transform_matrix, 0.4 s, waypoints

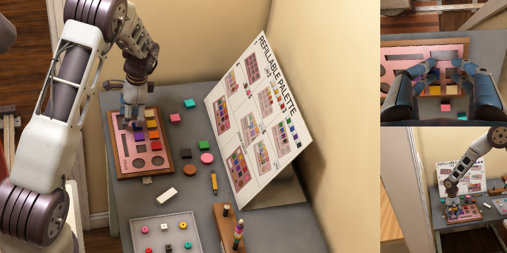R 554 480 39, -12 0 -99, 2 100 -1, 30, tips 18 -23 147, 18 23 146, -18 23 146, -18 -24 144. Base. Camera 374 -773 1401, 19 65 -74, 98 -21 6
matrix: -0.993 0.021 -0.119 0.554 0.022 1.000 -0.004 0.480 0.119 -0.007 -0.993 0.039; gripper: 0.030; thumb: 0.018 -0.023 0.147; index: 0.018 0.023 0.146; middle: -0.018 0.023 0.146; ring: -0.018 -0.024 0.144
base: 0.000 0.000 0.000

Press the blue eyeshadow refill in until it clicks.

matrix: -0.991 0.016 -0.132 0.554 0.015 1.000 0.009 0.480 0.132 0.007 -0.991 0.032; middle: -0.018 0.022 0.146; ring: -0.018 -0.021 0.149
